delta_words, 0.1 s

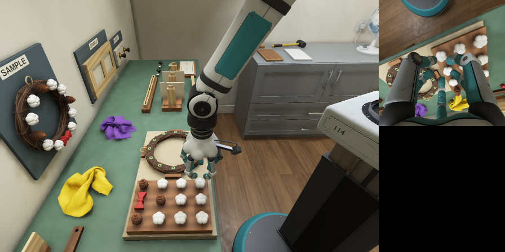R 31 504 414, 0 100 0, -97 0 -24, 41, tips 0 -29 147, 27 -9 147, 17 23 146, -17 23 147, -27 -9 147. Base. Camera 649, -1 62 78, 100 1 0

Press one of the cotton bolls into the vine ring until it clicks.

R down 13 open 1t500500500i500500500m500500500r500500500l500500500 B500500500
